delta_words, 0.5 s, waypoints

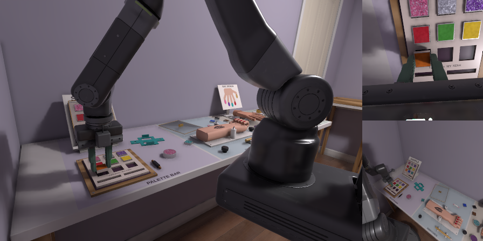R -214 278 494, -5 100 7, 81 0 59, 29. Base. Camera 318, 1 27 96, 100 -5 0

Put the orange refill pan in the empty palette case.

R right 1 away 2 tipaway 0 close 6 B500500500
